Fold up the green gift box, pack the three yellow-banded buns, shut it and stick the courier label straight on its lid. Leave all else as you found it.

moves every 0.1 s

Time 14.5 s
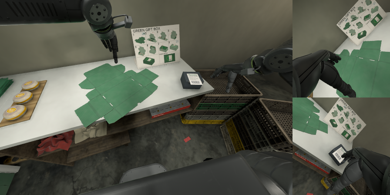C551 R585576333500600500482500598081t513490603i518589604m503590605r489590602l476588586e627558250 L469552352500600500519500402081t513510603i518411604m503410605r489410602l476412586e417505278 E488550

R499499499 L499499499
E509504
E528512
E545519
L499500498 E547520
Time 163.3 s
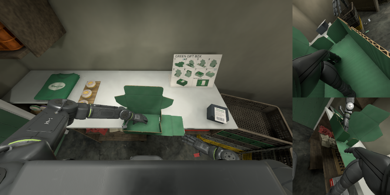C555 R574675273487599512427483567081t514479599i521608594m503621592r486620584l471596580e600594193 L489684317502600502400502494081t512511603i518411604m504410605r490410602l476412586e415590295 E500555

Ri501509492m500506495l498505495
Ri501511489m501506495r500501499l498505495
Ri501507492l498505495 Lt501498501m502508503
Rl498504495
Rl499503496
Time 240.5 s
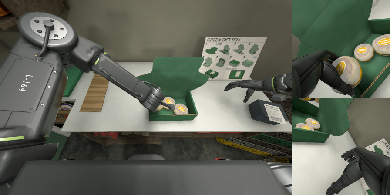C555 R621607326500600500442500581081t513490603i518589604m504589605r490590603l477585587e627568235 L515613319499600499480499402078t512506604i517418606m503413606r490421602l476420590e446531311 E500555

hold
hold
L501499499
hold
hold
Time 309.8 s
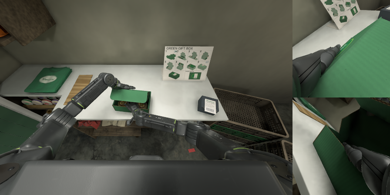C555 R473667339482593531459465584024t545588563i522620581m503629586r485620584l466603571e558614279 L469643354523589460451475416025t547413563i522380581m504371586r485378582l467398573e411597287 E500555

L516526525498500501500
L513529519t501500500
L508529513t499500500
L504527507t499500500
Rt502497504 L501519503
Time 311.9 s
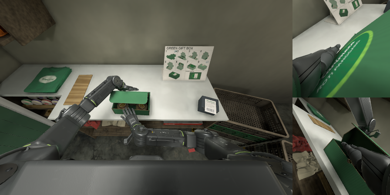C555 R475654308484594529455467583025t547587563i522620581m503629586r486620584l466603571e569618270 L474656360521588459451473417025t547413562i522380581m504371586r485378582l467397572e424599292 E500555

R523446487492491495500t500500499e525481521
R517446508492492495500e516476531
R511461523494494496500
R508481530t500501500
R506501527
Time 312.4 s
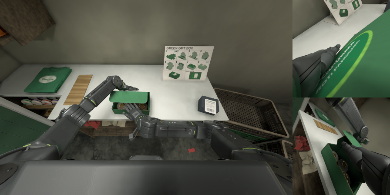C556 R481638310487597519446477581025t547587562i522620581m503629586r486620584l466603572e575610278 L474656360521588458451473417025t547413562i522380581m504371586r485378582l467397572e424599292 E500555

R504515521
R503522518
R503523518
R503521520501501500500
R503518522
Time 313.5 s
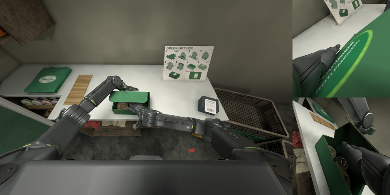C556 R483648322487597519446477581025t547587562i522620581m503629586r486620584l466603571e576609279 L474656360521588458451473417025t547413562i522380581m504371586r485378582l467397572e424599292 E500555

hold
hold
R499500499
hold
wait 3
R503500476501495502500e510500493
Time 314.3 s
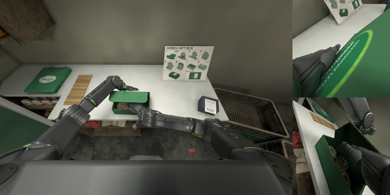C556 R483648322487597520446477581025t547587562i522620581m503629586r486620584l466603571e576610279 L474656360521588458451473417025t547413562i522380581m504371586r485378582l467397572e424599292 E500555

R504499454503492503500e518504484
R503492438504494504500e516510475
R499480437505499504500e507514473
R496460452506502504500e499511483
R496445474506503504500e494504497
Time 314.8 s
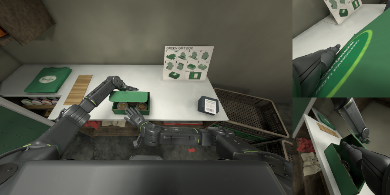C556 R483643304482595524443470576025t547587562i522620581m503629586r486620584l466603571e580613271 L474657360522588458451473417025t547413562i522380581m504371586r485378582l467397572e424599292 E500555

R498447507505502504500e495493514
R501459534502501502500e498484526
R502479543497501498500
R503497537493501495500
R502512523494500495500
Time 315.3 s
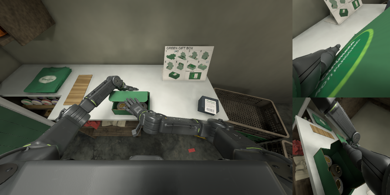C556 R483630313483596524445471578025t547587562i522620581m503629586r486620584l466603571e578609278 L474657360521588459451473417025t547413562i522380581m504371586r485378582l467397572e424599292 E500555

R502520510
R502517503r499501498
Rr499501498
R501505499499500500500r499502497
hold
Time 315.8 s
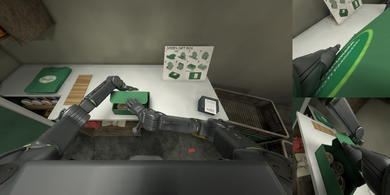C556 R483635315485596522444473578025t547587562i522620581m503629586r486621584l466603571e579609279 L474657360522588459451473417025t547413562i522380581m504371586r485378582l467397572e424599292 E500555

Rr498502497
Rr498501497
Rr498501496
R501501499500500500500
R501506500 L500499497500499500500
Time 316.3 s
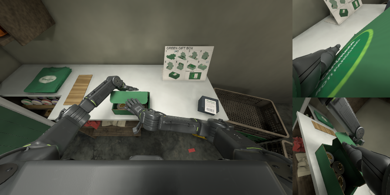C556 R484635315484596522444473578025t547587562i522620581m504629585r484621581l466603571e579609278 L474657360522588459451473417025t547413562i522380581m504371586r485378582l467397572e424599292 E500555

R502513501500499500500r500500501 L499499494500497500500
R502518503 L498499492500496500500
R503520504499498499500r501499502 L498499491500496500500
R503520504499497499500 L498500491501495500500
R504520504498496498500e505495503 L498500491501495500500
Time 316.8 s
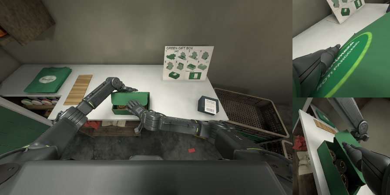C556 R484641316485596521442474577025t547587562i522620581m504629586r486622581l466603571e580609277 L473656358523588459455473415025t547413562i522380581m504371586r485378582l467397572e421600290 E500555

R504519506497496498500r499499502 L498500492501495500500
R503517509r499499502 L498500492500496499500
R502512508498498499500 L498500494500497499500e493500496
R501507505 Lt500500501
Rr497498503
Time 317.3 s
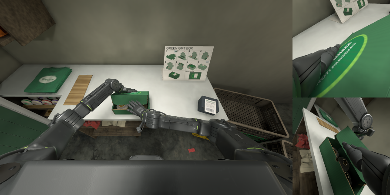C555 R485647319485597519438476575025t547587562i522620581m503629586r488624580l466603571e581608278 L473656356526588461460473413024t547412562i522379581m504371586r485378582l467397572e418601287 E500555

hold
Rr496497504 Lt499500501
Rr495495505 Lt500501501
R501502501498500499500r495495505 L500501498501500500500
R502507500497497499500r494495505 L499504498507499500500i501500501
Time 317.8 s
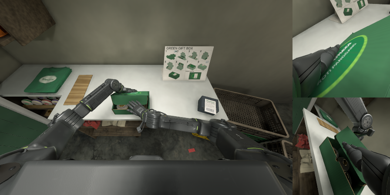C555 R485648319485597519438475574025t547587562i522620581m503629586r488622581l466603571e581608278 L473656356526589461460474412024t546412562i522379581m504371586r485378582l467397571e417601288 E500555

R503513499496495498500r494497503 L498507498513498500500t501501501
R503517498r493497502 L498510498518498500500t500501502l499500500
R502519497497497498500 L498512498520498500500i500502502
R502519496r492499500 L499513498521499500500i500503503
R501519495r491501499 L499513498522500500500t500501501l500501501
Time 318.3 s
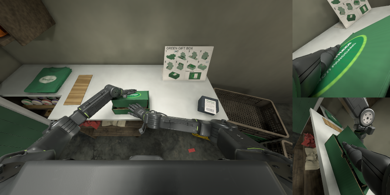C555 R486654317486598516433478571025t547587562i522620581m503629586r488618585l466603572e582608278 L472660357527595484462495408025t546413563i523380581m504371586r485378582l466396571e413604281 E500555

R501518493r491502498 L500513498522500500500t501501501i500501501
R500515491r491503497 L500513498521500500500t500500501
R500510493 L500510498516500499500t501501501
Rr494503497
Lt501501501i500501501
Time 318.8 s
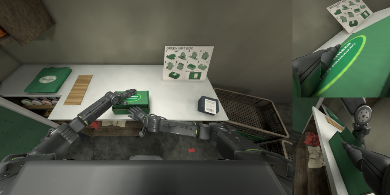C555 R486660315486598515433479571025t547587562i522620581m503629586r482617587l466603571e581610275 L472663358527596504462515409025t547413563i523379581m504371586r485378582l466397571e412608274 E500555

Rr496503495 Lt499500501
Rr496505494 Ll501501501
Rr497506493 Lt500501500
Rr497506492 Lt501501500
R501498499r498506492
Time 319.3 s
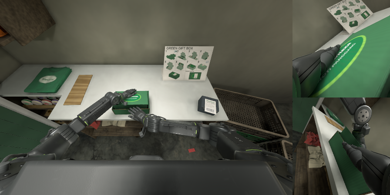C555 R486660314486598515433480571025t547587562i522620581m503629586r483618586l466603571e581611275 L472663358527596505462515409025t546413562i523380581m504371586r485378582l467397572e412608274 E500555

R508495495500499500500r498506491 Lt500500501
R517490490500498500500r499507491
R525477488r498506491e530484499
R529464492500499500500r498506491e533478503 Lt500500501
R523457506498499498500r502502497e524472517 L501502498501500500500t501500500l500500501
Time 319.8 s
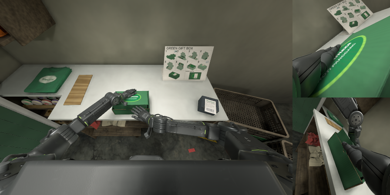C555 R493654312486598515432479570025t547587562i522620581m503629586r482623580l466603571e588607274 L472663358528596505462516409025t547413563i523379581m504371586r485378582l467397571e412609273 E500555

R514458522495500496500r502500499 Lt501501500i499501502
R506476536495500495500r502500500 Lt501500500
R502497540 Lt500500501l500501501
R500516530r501501499 Lt499500500i500503503l501502503
R500527516 Li500504504
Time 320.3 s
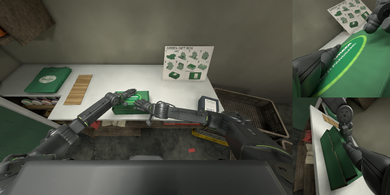C556 R496647323490599510431486571025t547587562i522620581m503629586r485622582l466603571e590599282 L472663358527596507462517409026t548413563i522379582m504371586r485378582l466396571e412609273 E500555

R501530504r500501498 Lt499499500i500503503
R501530498 Li499500500
R501529496500500500500 Li500499499l500502502
R500527496r500501499
R500520497r500502498
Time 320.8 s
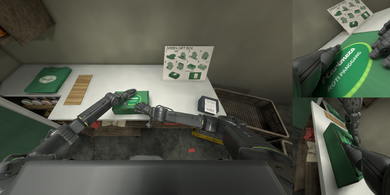C555 R496659324490599510431486571025t547587562i523620581m504630584r485621583l466603571e587603280 L472663358527596507462517409025t547413563i522379581m504371586r485378582l467397571e412609273 E500555

Rr500501499 Ll500501501
Rm500498502r500500499 Ll500502501
hold
Rm500497503r500498502
Rm500497504r500500499 Ll499500500
Ll499499500
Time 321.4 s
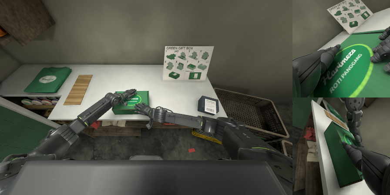C555 R496661324490599511431485571025t547587562i522620581m503630584r485621583l466603571e587605278 L472663358528596506462517409025t547413563i522379580m504371586r485378582l466397571e412609273 E500555

Rm500497504r500501498
R502498499r500501498 L499498499
R506482500500501501500m501496504r500501497e508491504 L496482501502499501500i500502501l501502502
R513466502502503502500r500501497e518486502 L490466503504498502500l501502503
R527463505506507506500m500498501r500500499e529487489 L476460499506502504500l501501501
R537472506509509508500m500502498e535491476 L461465493506506506500l500500499
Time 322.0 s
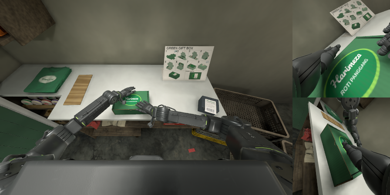C556 R500654324488598513433482572023t547587562i522620581m504626588r486620584l466603571e592602277 L469656358526596510462519409024t547413563i522381582m504371586r485378582l467397572e408607271 E500555

R532484504509508507500r500500499e528496476 L450475485506512507500i500499500l500499498
R520492503m500502498r500500499 L444483480506515507500l499498498
Rr499503496 L440490477505517507500
L439493476505518507500
L439495474504518507500l500499498
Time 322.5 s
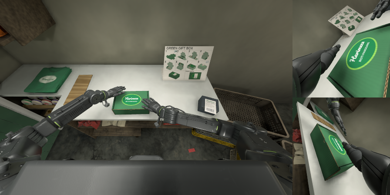C555 R508650326483596522440473575024t547587562i522620581m504629586r485618586l466603571e598601272 L450649353519597513446522419025t547413563i522380582m504371586r485378582l466397572e390593266 E500555

Rr500503496 L443496473504517506500l500499498
L459497480503513505500l500500499
L477498488
Ll500500501
R501500499 L497500498
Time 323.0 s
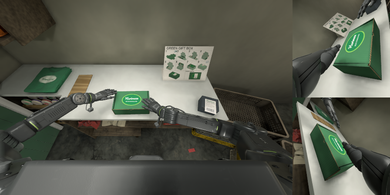C555 R508650326483596522440473575024t547587562i522620581m504629585r485619585l466603571e599601272 L433648346515598515430521431025t547413563i522380582m504371586r485378582l466396571e383585260 E500555

hold
hold
Ll500499499
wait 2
Rt502498501i500499501
Rt515485509i499493508m500495505r500496503l500499502
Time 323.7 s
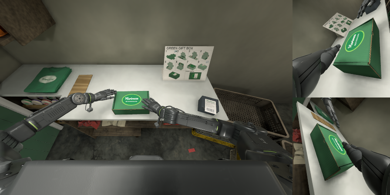C555 R508650326483596522440473575025t547587562i522620582m504629585r485619585l466603571e599601272 L432648346515598515430521432025t547413563i522380582m504371586r485378582l466396570e383585260 E500555

Rt518461525i499485515m501482514r502461516l502484512
Rt501437536i498472520m501474516r505425500l510447512
Rt465424534i498479514m501474512r506425468l515433486
Rt453439519m501481507r503457454l511451467
Rt460464504i500495502m500486503l508482468
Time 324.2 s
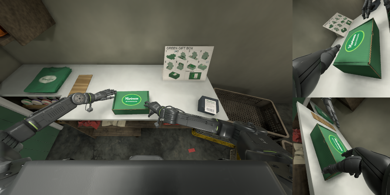C555 R508650326483596522440473575076t534507606i520592603m505597604r491535567l479534566e599601272 L432648346515598515430521432025t547413563i522380582m504371586r485378582l466396570e383585260 E500555

Rt482483498l504498485
Rt491492498
R512497494502503501500t496505500i500495501m500494500r500500499l501500498
R532491485506509502500t497514501i500491501m500489501 L500499498
R551487476510513502500t499512501i500490500m500487500
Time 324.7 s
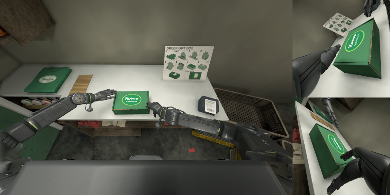C556 R511649324483596524442471576074t512496604i520581607m505584605r491534556l482532550e601601268 L432649345515598514430521432025t547413563i522380582m504371586r485378582l466396570e383585260 E500555

R564485472514517502500m500488500
R570486471515518502500t500504500i500498498m500488500e540481438
R572488473516519502500i500495499m500488500e537474441
R573490477516519502500t500502498i500490500m500488500e533468447
R573492479517520503500t500507499i500489500m500495500e528466455
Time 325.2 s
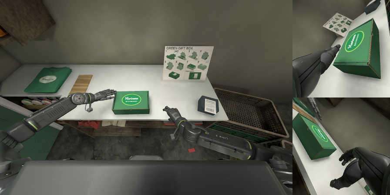C555 R537644315489589545463455581049t512506605i520571606m505565605r491534556l482533550e616593245 L432648346515598515430521432025t547413563i522380582m504371586r485378582l466396570e382585260 E500555

R573494481517520503500t500510500i500489500m500495500
R573495483518520503500t500511500i500495500
R572497486518520502500t500504499i500497499m500496499
R572499489518520502500t502518496i499490498m500490497r500500498l500501498
R572503492518520502500t500502500i500499500m501500500r500499500l501500500
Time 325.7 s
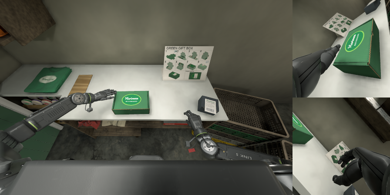C555 R566642310502576565486436576026t513519604i520559605m505557604r491534555l482533550e623581234 L432648346515598515430521432025t547413563i522380582m504371586r485378582l466396570e382585260 E500555

R572505497518521502500t501511498i500495499m500496499r500500499l501500499
R571508501518521503500t499494502i501504501m500505502r500500501l500500501
R570510505518521503500
R570513509517521503500m500504501e489523485
R570515512517522502500e482534479
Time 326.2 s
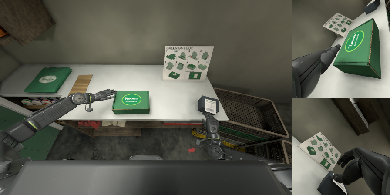C555 R592644310517561577506421561026t513520605i520559605m505559605r491534555l482533550e623582231 L432648346515598515430521432025t547413563i522380582m504371586r485378582l466396570e382585260 E500555

R559514510514519501500e480534479
R540510505
hold
hold
R503500499501502500500
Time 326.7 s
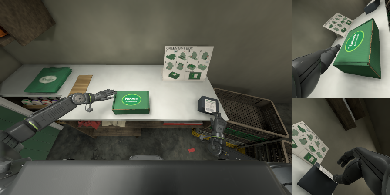C555 R610649314530550581517414547028t512519605i520560605m505560605r491534556l482533550e618590226 L432649346515598515430521432025t547413563i522380582m504371586r485378582l466396570e382585260 E500555

hold
hold
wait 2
L499500499
hold
hold
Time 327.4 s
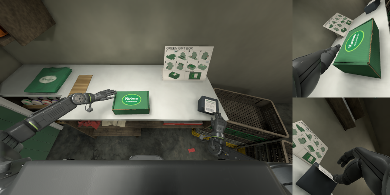C555 R610649314531550581518413547028t512519605i520560605m505560605r491534556l482533550e618591226 L432649346515598515430521432025t547413563i522380582m504371586r485378582l466396570e382585260 E500555

hold
R505509515e490516500
R511518530e483527507
R513522535
R512520531
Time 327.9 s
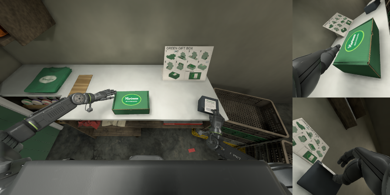C555 R613653321531549581518413546029t512519605i520560605m505560605r491534556l482533550e614597227 L432649346515598515430521432025t547413563i522380582m504371586r485378582l466396570e382585260 E500555

R508513520
R504507510
hold
hold
hold
